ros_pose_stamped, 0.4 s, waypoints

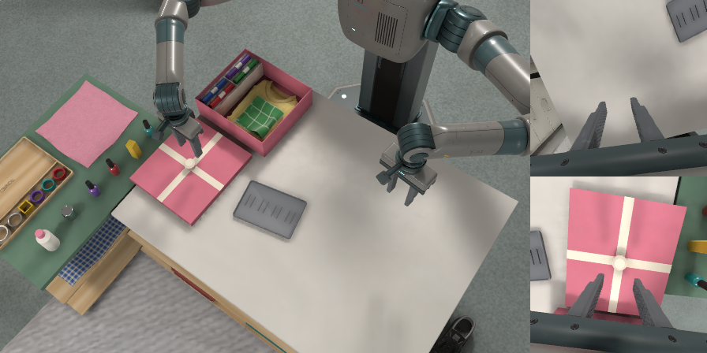R 718 -265 105, -1 0 -100, -4 -100 0, 56. L 558 339 212, 0 0 -100, -15 -99 0, 46. Base. Camera 1190 505 1527, -32 -33 -89, -59 80 -8
right_pose: {position: {x: 0.7177, y: -0.2652, z: 0.1051}, orientation: {x: 1.000, y: -0.019, z: -0.004, w: 0.000}}
right_gripper: {position: 0.0558}
left_pose: {position: {x: 0.5578, y: 0.3386, z: 0.2119}, orientation: {x: -0.997, y: 0.075, z: 0.001, w: 0.002}}
left_gripper: {position: 0.0458}
base: {forward: 0.0000, left: 0.0000, turn_left: 0.000}

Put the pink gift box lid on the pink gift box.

right_pose: {position: {x: 0.7386, y: -0.2654, z: 0.0528}, orientation: {x: 1.000, y: -0.019, z: -0.001, w: 0.001}}
right_gripper: {position: 0.0527}
left_pose: {position: {x: 0.5578, y: 0.3384, z: 0.2119}, orientation: {x: -0.997, y: 0.075, z: 0.001, w: 0.002}}
